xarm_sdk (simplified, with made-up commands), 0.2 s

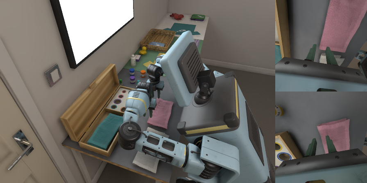R 438 -226 62, -11 1 -99, -99 -1 11, 32. L 434 -39 63, -11 0 -99, -99 -1 11, 32. Base. Camera 205 697 899, 28 -71 -64, -93 -36 -2
right.set_servo_cartesian([437.6, -226.5, 62.4, 173.6, 0.5, -89.8])
right.set_gripper_position(244)
left.set_servo_cartesian([434.3, -39.2, 63.1, 173.8, -0.2, -89.2])
left.set_gripper_position(244)
base.move(0.0, 0.0, 0.0)

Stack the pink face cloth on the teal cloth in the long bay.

right.set_servo_cartesian([433.0, -234.6, 52.3, 173.2, 0.3, -89.8])
left.set_servo_cartesian([429.7, -47.3, 52.0, 173.3, -0.2, -89.2])
